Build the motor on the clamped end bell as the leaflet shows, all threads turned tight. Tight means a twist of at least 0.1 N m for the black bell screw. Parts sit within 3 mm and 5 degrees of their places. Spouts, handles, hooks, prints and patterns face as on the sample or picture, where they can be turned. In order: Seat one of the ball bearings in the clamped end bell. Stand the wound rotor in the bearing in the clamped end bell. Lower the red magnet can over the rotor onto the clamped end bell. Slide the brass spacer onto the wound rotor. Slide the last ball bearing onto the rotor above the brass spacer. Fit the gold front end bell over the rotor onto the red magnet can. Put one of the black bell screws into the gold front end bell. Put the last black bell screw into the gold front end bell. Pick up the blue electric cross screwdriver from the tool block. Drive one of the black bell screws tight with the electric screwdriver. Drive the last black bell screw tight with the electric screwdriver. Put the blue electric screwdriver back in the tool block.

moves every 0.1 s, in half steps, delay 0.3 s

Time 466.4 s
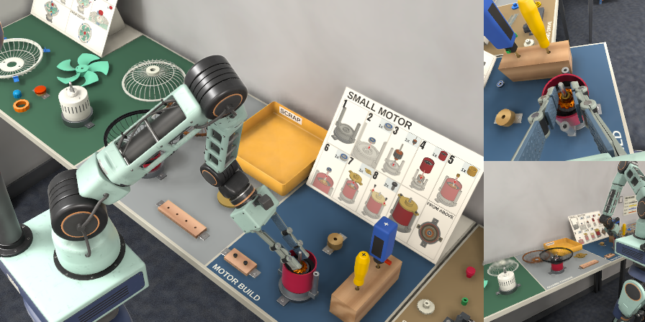C544 R530826503564566461447500415025e487697499

R488438521500506500500
R500444524500506500500
R515456526500506500503
R538476527500506500500
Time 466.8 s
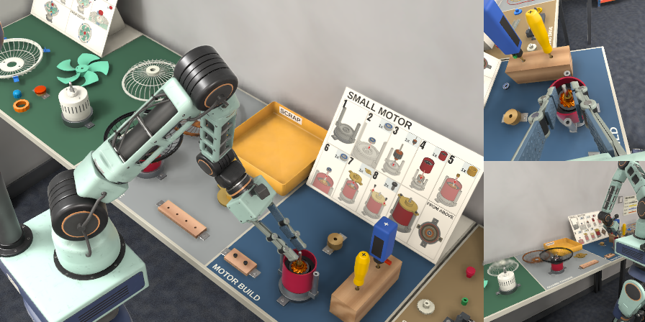C544 R528814506563566459445500417025e480689499

R558494531499506498504e519522504
R578508539499506498500
R590518545500506500500
R596528548500506500500
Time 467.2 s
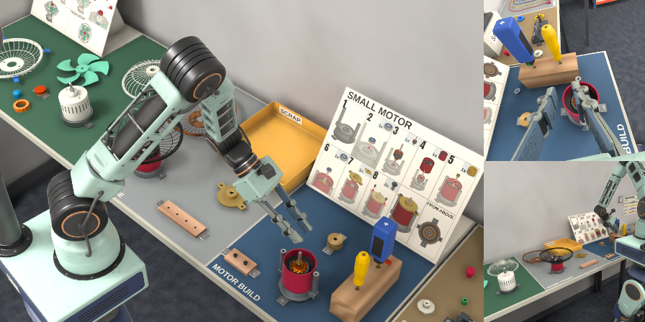C544 R537810513561566456441500419030e479688499

R596538548499506498503e548578530
R596548548499506498500e549590532
R592554545501506497500e541594535
R587558544501504497500e533598538
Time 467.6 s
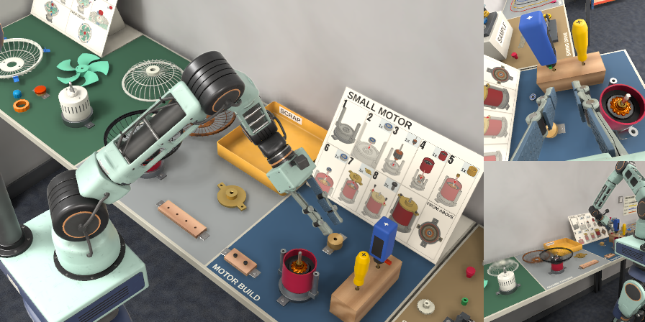C544 R558816522558565451436499423033e489702505

R582562541501504497503e527604535
R569560533
R554554521501502497500
R536544509
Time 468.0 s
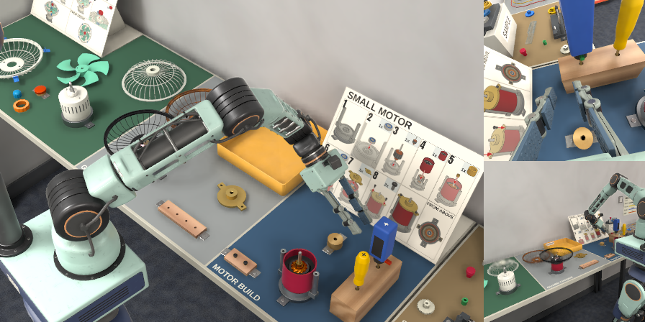C544 R576829531555565448432499427036e497724513

R520534501
R510518498
R502506499
R500500500502500499500
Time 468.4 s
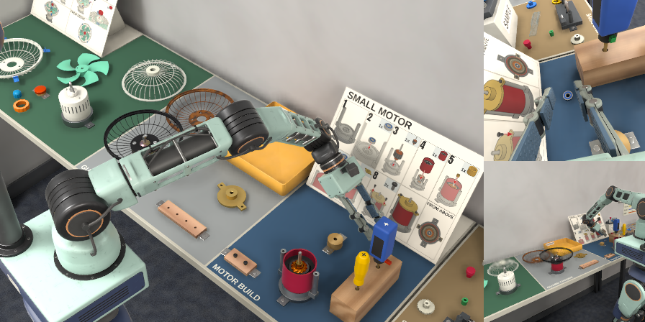C544 R583837532555565447431499427036e498739517

hold
hold
R502512496
R507522493
